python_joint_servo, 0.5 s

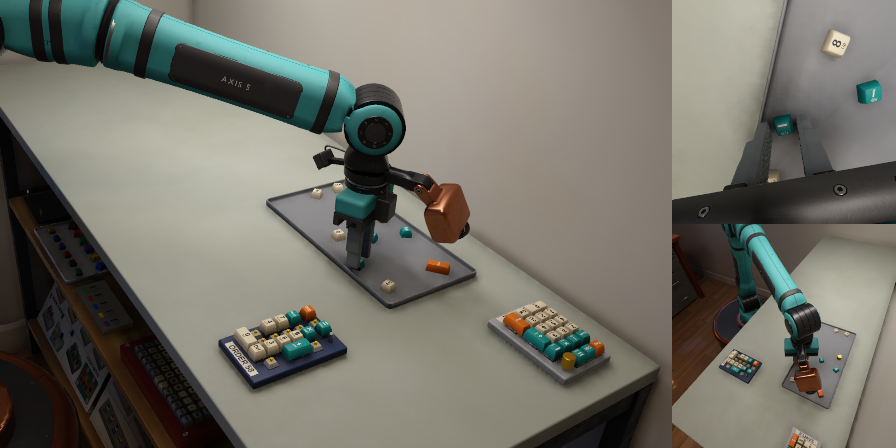R joints 29 12 93 0 75 28, 689 -342 26, 0 0 -100, 83 56 0, 26. Camera 138 -1164 658, 45 73 -51, 87 -48 8
arm.servo_j([0.498, 0.214, 1.618, -0.001, 1.303, 0.480])
arm.gripper.move(0.026)

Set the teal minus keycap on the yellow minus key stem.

arm.servo_j([0.480, 0.226, 1.605, -0.001, 1.304, 0.498])
